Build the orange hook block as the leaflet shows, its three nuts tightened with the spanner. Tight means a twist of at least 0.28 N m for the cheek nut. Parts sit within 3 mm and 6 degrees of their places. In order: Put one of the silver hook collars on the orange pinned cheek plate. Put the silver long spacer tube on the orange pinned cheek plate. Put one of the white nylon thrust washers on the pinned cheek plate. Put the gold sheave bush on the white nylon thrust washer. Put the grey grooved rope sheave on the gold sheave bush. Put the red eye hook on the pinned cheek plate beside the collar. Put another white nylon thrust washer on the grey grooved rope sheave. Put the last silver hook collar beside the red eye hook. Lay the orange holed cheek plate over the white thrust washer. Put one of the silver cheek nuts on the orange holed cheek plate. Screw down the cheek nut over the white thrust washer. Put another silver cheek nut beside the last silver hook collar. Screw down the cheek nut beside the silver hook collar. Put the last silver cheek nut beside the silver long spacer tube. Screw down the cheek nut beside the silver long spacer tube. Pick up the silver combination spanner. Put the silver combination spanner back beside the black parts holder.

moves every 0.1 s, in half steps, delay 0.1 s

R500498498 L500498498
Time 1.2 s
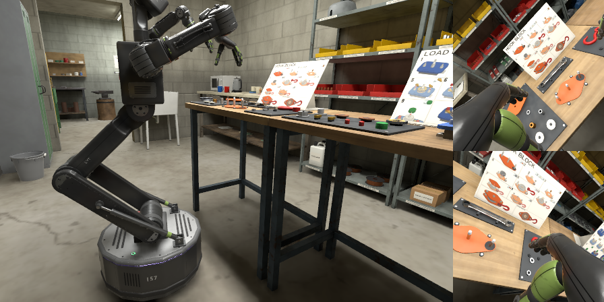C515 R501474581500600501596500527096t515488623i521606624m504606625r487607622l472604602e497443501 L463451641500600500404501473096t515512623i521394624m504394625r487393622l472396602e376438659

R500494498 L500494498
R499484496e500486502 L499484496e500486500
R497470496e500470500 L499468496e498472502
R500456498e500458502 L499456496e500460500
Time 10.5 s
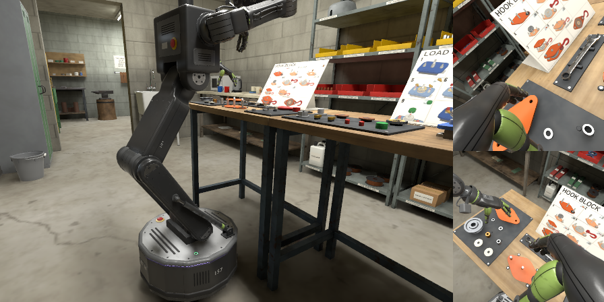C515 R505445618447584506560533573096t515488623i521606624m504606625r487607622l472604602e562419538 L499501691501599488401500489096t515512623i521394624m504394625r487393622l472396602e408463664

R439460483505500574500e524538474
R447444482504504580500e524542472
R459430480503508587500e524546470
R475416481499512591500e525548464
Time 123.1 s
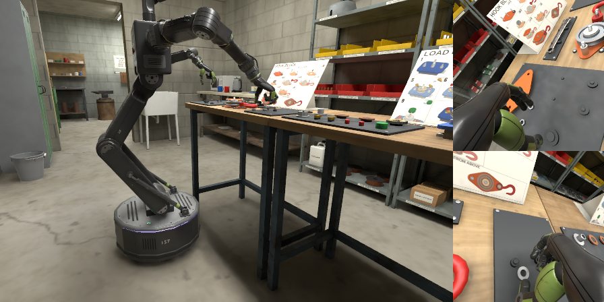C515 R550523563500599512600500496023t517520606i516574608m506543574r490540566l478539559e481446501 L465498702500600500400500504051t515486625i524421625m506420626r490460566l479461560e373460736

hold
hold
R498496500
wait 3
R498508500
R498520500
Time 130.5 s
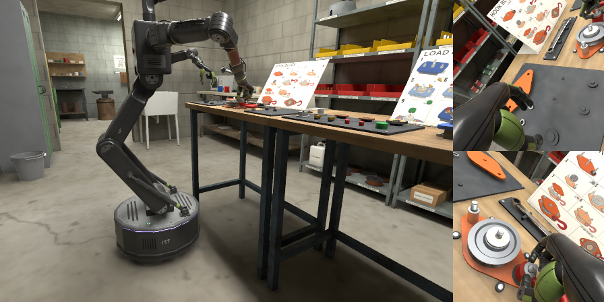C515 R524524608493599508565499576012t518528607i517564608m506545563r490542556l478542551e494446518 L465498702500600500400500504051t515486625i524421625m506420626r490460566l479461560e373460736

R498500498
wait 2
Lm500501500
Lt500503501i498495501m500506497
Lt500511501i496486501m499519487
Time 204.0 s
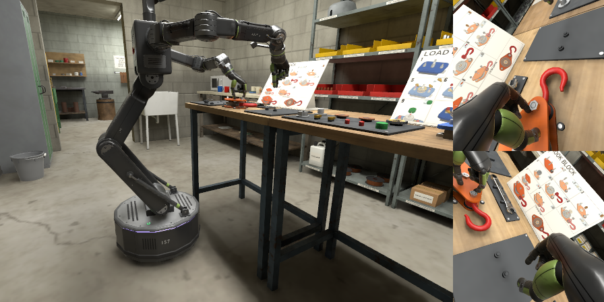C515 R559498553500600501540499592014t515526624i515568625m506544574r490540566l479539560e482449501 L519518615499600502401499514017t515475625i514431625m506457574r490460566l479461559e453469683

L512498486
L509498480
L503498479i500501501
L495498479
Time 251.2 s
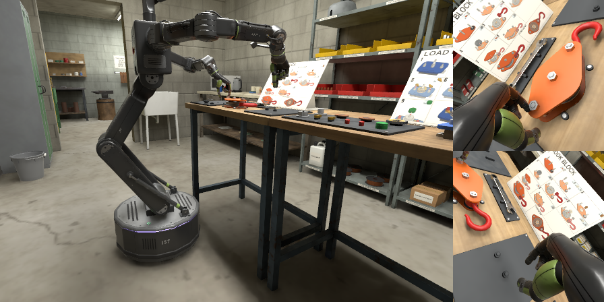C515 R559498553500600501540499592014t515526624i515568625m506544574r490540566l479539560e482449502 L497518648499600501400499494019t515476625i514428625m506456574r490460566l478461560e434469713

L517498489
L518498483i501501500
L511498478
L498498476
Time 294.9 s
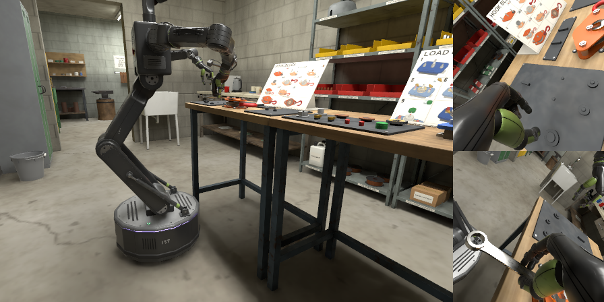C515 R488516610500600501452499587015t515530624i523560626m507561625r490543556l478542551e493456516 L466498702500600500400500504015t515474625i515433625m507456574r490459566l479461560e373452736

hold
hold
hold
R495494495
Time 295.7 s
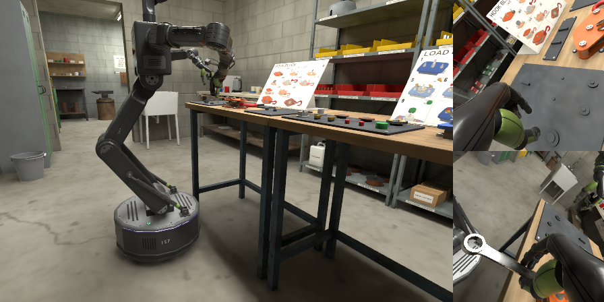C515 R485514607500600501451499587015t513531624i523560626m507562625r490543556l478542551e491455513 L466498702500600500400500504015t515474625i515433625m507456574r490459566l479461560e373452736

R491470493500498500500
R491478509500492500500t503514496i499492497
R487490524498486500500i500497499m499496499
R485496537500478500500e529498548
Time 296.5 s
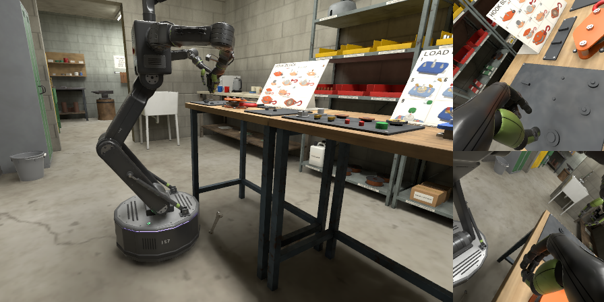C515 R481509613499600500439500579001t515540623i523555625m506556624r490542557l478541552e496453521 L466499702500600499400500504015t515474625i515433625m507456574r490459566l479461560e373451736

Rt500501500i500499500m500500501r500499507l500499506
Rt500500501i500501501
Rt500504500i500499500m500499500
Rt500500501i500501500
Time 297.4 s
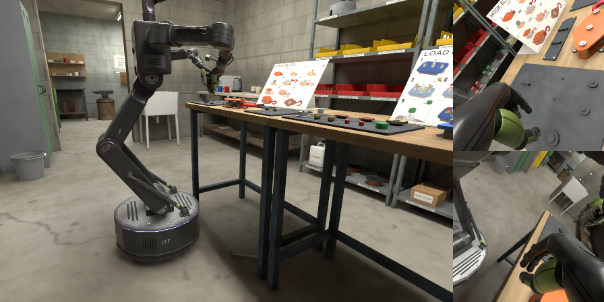C515 R481509613499600500439499579004t515537624i524557625m506556625r490540566l478539559e495453521 L466498702500600500400500504015t515474625i515433625m507456574r490459566l479461560e373451736

B495492518
B493488528
B491484536
B489481544
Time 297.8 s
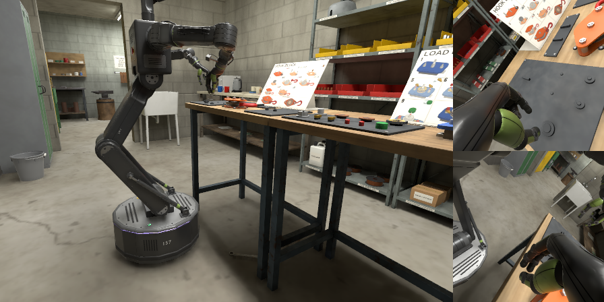C515 R480509614499600500434499575004t515537624i524557625m506556625r490540566l478539559e499453522 L459499702500600499400500498015t515474625i515433625m507456574r490459566l479461560e366451732

B487478551
B485475558
B483472564
B482469570
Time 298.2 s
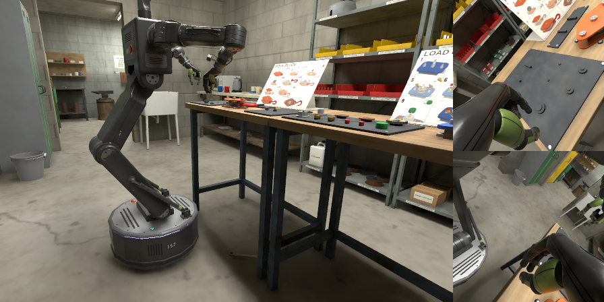C515 R476509616499600500423499564004t515537624i524557625m506556625r490540566l478539559e509453528 L441499699500600500402500482015t515474625i515433625m507456574r490459566l479461560e346451715

B482467575
B481465579
B480464581
B480464581
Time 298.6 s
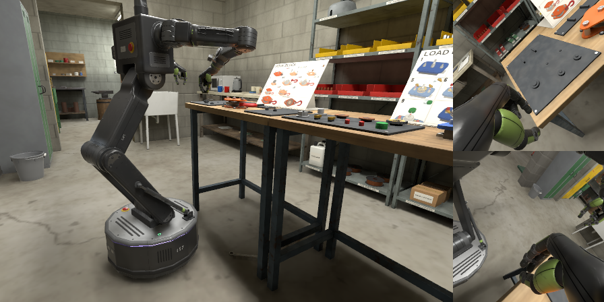C515 R470509618499600500411499545004t515537624i524557625m506556625r490540566l478539559e521453539 L417498691501600500408500460015t515474625i515433625m507456574r490459566l479461560e322451686

B480463583
B480463583
B480464582
B481465579
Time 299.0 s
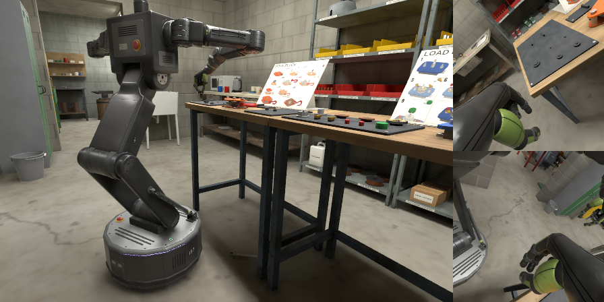C515 R463509618499600500402499522004t515537624i524557625m506556625r490540566l478539559e532453555 L394498676501600500421500439015t515474625i515433625m507456574r490459566l479461560e303451648

B482467576
B482469573
B483471567
B484473561
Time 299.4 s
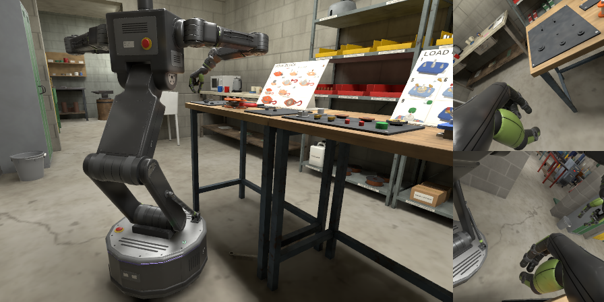C515 R457509617499600500400499499004t515537624i524557625m506556625r490540566l478539559e539453571 L377498658501600500436500423015t515474625i515433625m507456574r490459566l479461560e294451610

B486476555
B488479548
B490482540
B492486532
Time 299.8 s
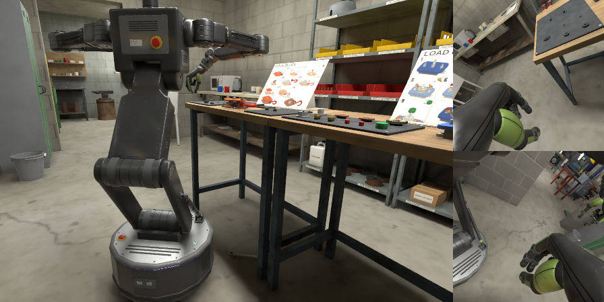C515 R453509615499600500401499484004t515537624i524557625m506556625r490540566l478539559e541453584 L368498643500600500449500414015t515474625i515433625m507456574r490459566l479461560e293451581

B494490524
B496494515
B498498507
B497500505
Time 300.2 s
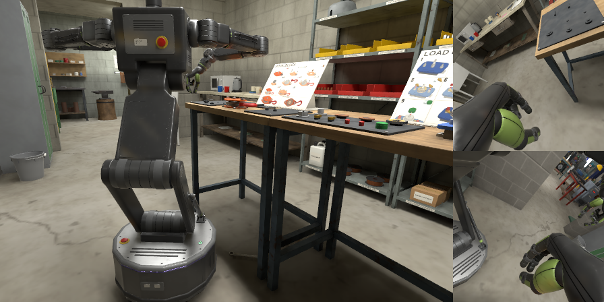C515 R452509615499600500403499477004t515537624i524557625m506556625r490540566l478539559e541453590 L365498637500600500455500411015t515474625i515433625m507456574r490459566l479461560e295451568

B494500511
B490500521
B485500530
B481500539
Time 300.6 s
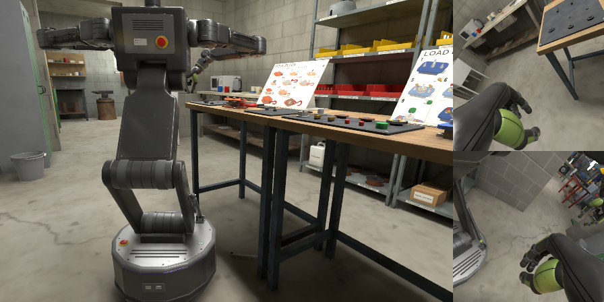C515 R448509613499600499404499473004t515537624i524557625m506556625r490540566l478539559e540453591 L360499632500600500459500409015t515474625i515433625m507456574r490459566l479461560e294451561

B477499547
B474499554
B471499560
B468498566
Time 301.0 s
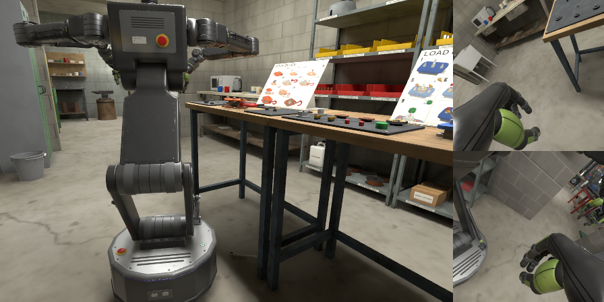C515 R436509605499600500409499459004t515537624i524557625m506556625r490540566l478539559e531453597 L346498611500600500473500404015t515474625i515433625m507456574r490459566l479461560e291451533

B465498571
B463498575
B462497579
B461497582
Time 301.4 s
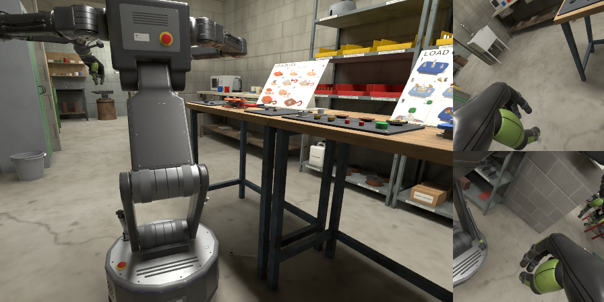C515 R421509590500600499420499441004t515537624i524557625m506556625r490540566l478539559e516453603 L332498577500600500494500400015t515474625i515433625m507456574r490459566l479461560e295451491

B460497583
B459497583
B460497582
B461498581
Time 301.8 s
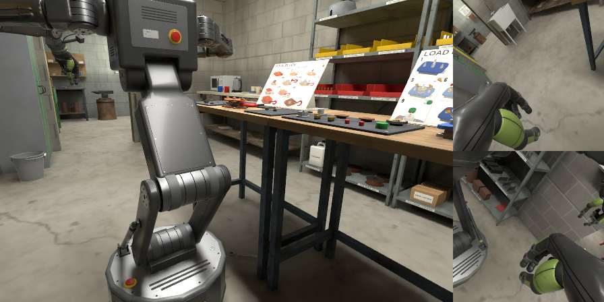C515 R409509571500600499437499423004t515537624i524557625m506556625r490540566l478539559e497453606 L326499536500600500519500402015t515474625i515433625m507456574r490459566l479461560e311451443

B462498579
B463498575
B465498571
B468498566
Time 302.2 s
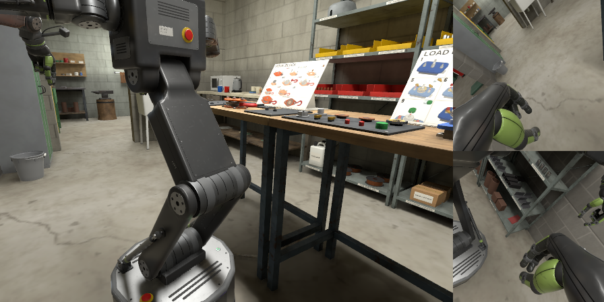C515 R401509550500600499456499410004t515537624i524557625m506556625r490540566l478539559e479453604 L329499496500600501541500409015t515474625i515433625m507456574r490459566l479461560e336451403

B471498560
B475499553
B478499545
B482500537
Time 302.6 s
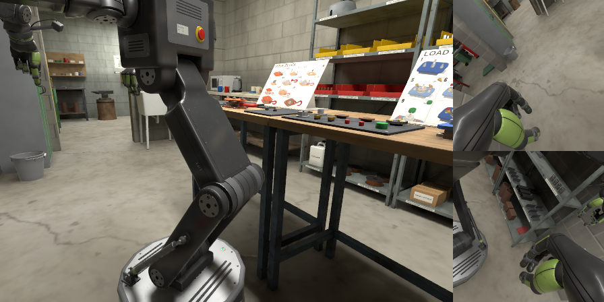C515 R399509534500600499472499404004t515537624i524557625m506556625r490540566l478539559e466453601 L337498469500600501556501417015t515474625i515433625m507456574r490459566l479461560e362451376

B486500529
B491500520
B495500511
hold
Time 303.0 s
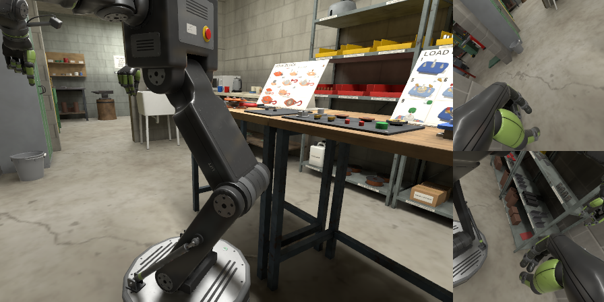C515 R399509526500600500480500402004t515537624i524557625m506556625r490540566l478539559e459453598 L342498456500600501562501422015t515474625i515433625m507456574r490459566l479461560e376451364

hold
hold
hold
hold
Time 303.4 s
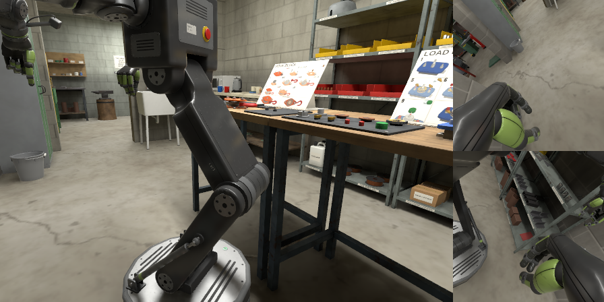C515 R399509526500600499480499402004t515537624i524557625m506556625r490540566l478539559e459453597 L342499456500600500562500422015t515474625i515433625m507456574r490459566l479461560e377451364

hold
Rt500496501i500506502m500498498
Rt499482503i499521504m499489487
Rt500467502i498534502m499484468
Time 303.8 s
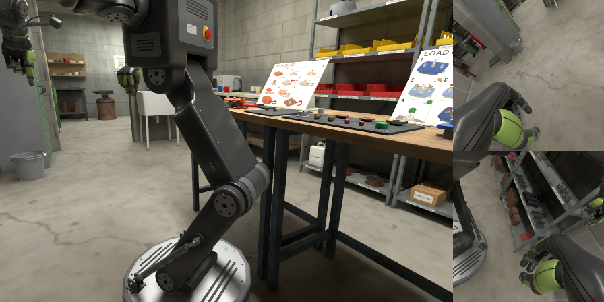C515 R399509526500600499480499402007t515535625i524560626m506555624r490540566l478539559e459453597 L342498456500600500562500422015t515474625i515433625m507456574r490459566l479461560e377451364

Rt501462499i495536498m499490458
Rt501470497i492529495m500498465
Rt500480497i494517496m501501483
Rt500489497m501500495
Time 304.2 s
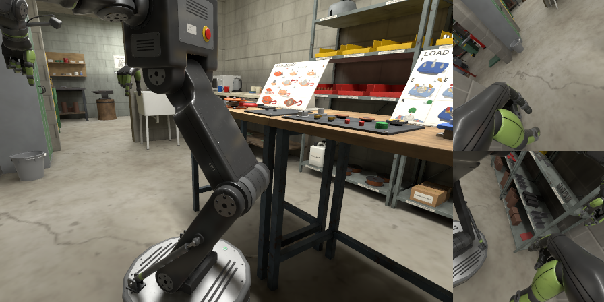C515 R399509526500600499480499402061t515496625i517602625m505542578r490540566l478539559e459453597 L342498456500600500562500422015t515474625i515433625m507456574r490459566l479461560e377451364

Ri499502499m501501497
Rt500507501i499496501
R499504506500508500500t500515502i499488501
R496512513500516500500i500488500
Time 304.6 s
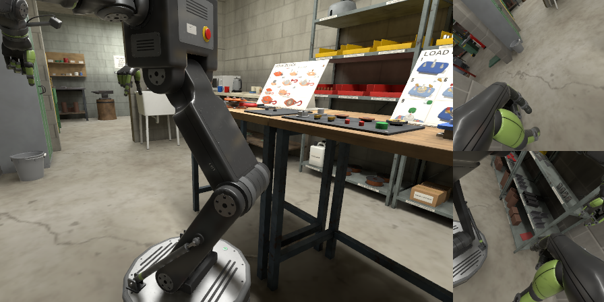C515 R399509526500600499480499402065t515491623i515600625m506543574r490540566l478539559e459453597 L342498456500600500562500422015t515474625i515433625m507456574r490459566l479461560e377451364

R495520523500526500500
R492528529500534500500i500491489
R491530532500538500500i501488482
R491530532500538502500t500488498i501489484
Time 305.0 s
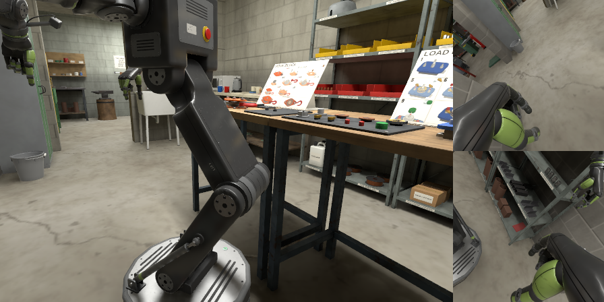C515 R397514531500600499460499409044t515504626i515584620m506543574r490540566l478539559e463455598 L342498456500600500562500422015t515474625i515433625m507456574r490459566l479461560e377451364

R491532532500538502500t500497499i500499499
R491532532500538500500t500507500i499500504m500500499r500500499l500500499
R493532531500538500500t499507499i500498498m500501500r500500501l501500500
R494532529500538500500t500506495i501498494
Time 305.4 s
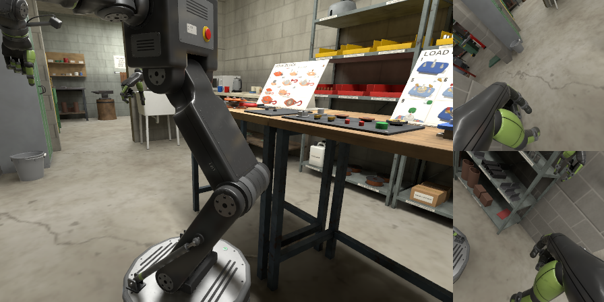C515 R394521538500600499435499424043t515503625i515579614m506543574r490540565l478539559e469456599 L342498456500600500562500422015t515474625i515433625m507456574r490459566l479461560e377451364

R496532529500538500500t501508489i501499495m500500501r500500501e514506500
R496534529502538502500t501511483i500499499e512504500
R498534527502538502500t500510489e512514498
R502536526500538500500t499501503i500495499m500500498r500500498l500500499
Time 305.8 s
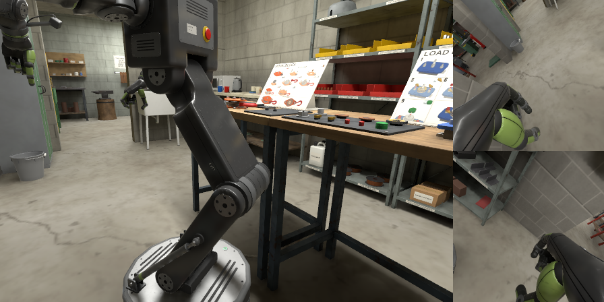C515 R393529545500600500416500445030t516515612i516576608m506544575r490540566l479539559e473458599 L342498456500600500562500422015t515474625i515433625m507456574r490459566l479461560e377451364

R504538526500540500500t500499501i500499500m500500499r501500500l500500501
R504538526500540500500t500501495i500501500r500500501
R505538523500538500500t500501492m500500501r500500501l500500501
R507538523502538500500t500501495i500501500
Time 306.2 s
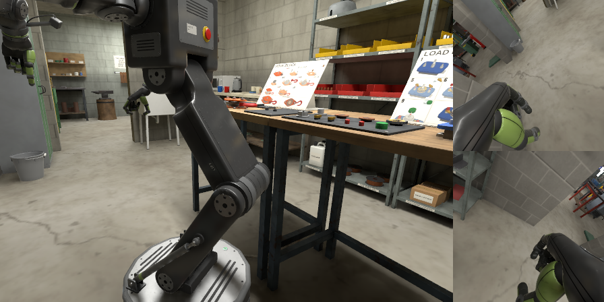C515 R393538550500600499404500472028t516517610i516575608m506544573r490540566l479539560e476463598 L342498456500600500562500422015t515474625i515433625m507456574r490459566l479461560e377451364

R509538521502540500500t500499500
R511538519500538502500t500502499
R513540518500538502500
R515540518500538500500
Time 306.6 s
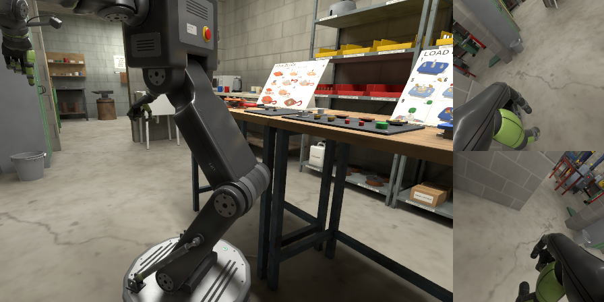C515 R395546555500600500400500500027t516517607i516575608m506544574r490540566l479539560e479470597 L342498456500600500562500422015t515474625i515433625m507456574r490459566l479461560e377451364

R517540518500540500500
R518540515500540500500
R518540515502538500500e496528488
R518538513502538500500
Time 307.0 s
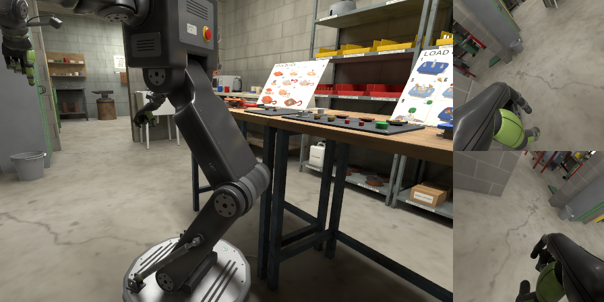C515 R399556559500600499404500529026t516519606i516575608m506544574r490540566l479539560e480477594 L342498456500600500562500422015t515474625i515433625m507456574r490459566l479461560e377451364

R518540513500538500500
R520542513500538500500
R520540513500538500500
R520538513500538500500
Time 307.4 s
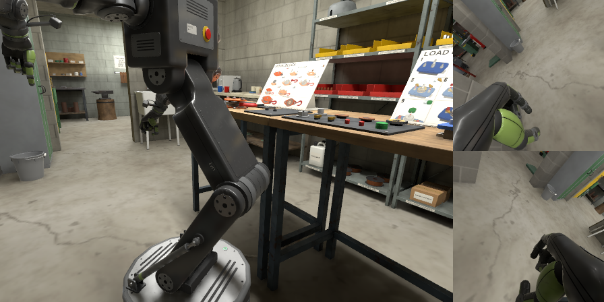C515 R402565562500600500416500554026t516519606i516575608m506544574r490540566l479539560e480483591 L342498456500600500562500422015t515474625i515433625m507456574r490459566l479461560e377451364

R518536513500536500500
R516530512502532500500
R513524508502524498500
R509518505500518500500
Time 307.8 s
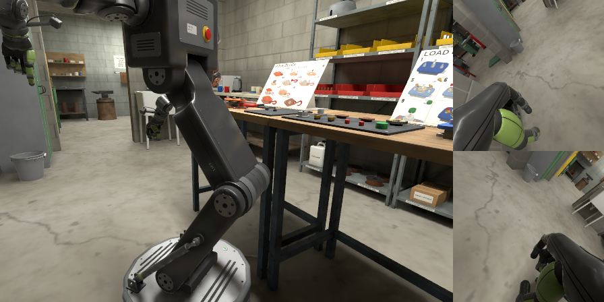C515 R406572565500600500432500574026t516519606i516575608m506544574r490540566l479539560e480490588 L342498456500600500562500422015t515474625i515433625m507456574r490459566l479461560e377451364

R507510503500510500500e493504497
hold
hold
hold
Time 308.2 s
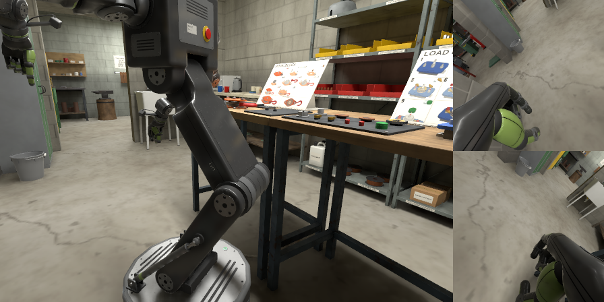C515 R407574565500600500437500578026t516519606i516575608m506544574r490540566l479539560e478492587 L342498456500600500562500422015t515474625i515433625m507456574r490459566l479461560e377451364

L502500500
R500502500e500506500 L502504500e500506500
R500510500e500512500 L502510500e500514500
R502518500e500520500 L502516500e500520500
R502524500e500526502 L502522500e500526500
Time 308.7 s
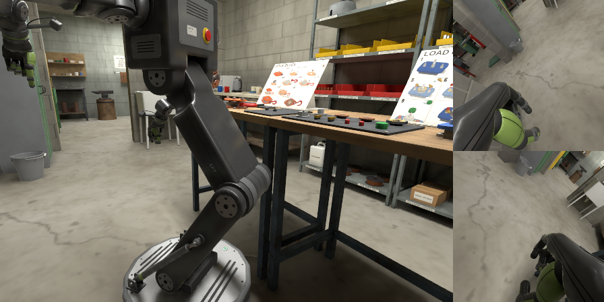C515 R407576565500600500437500578026t516519606i516575608m506544574r490540566l479539560e478493586 L342500456500600500562500422015t515474625i515433625m507456574r490459566l479461560e377453364

R502530500e500532502 L502528500e500532500
R502534500e500536500 L502534500e500538500
R502540500e500540498 L502542500e500540500
R502548500e499544496 L502548500e500542500
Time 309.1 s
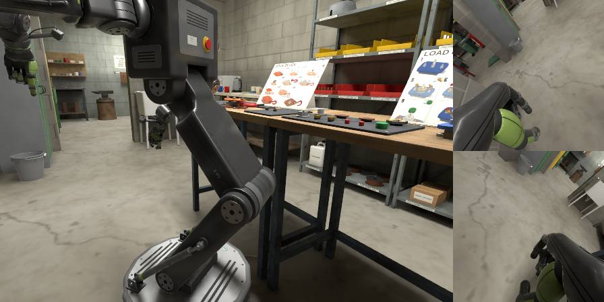C515 R407583565500600500437500578026t516519606i516575608m506544574r490540566l479539560e478499587 L342508456500600500562500422015t515474625i515433625m507456574r490459566l479461560e377459364

R500544500e500544498 L502544500e500540500
R500544500e500544500 L502542502e500542500
R502544500e500544500 L502542500e500544500
R502540500e500542500 L502540500e500544500
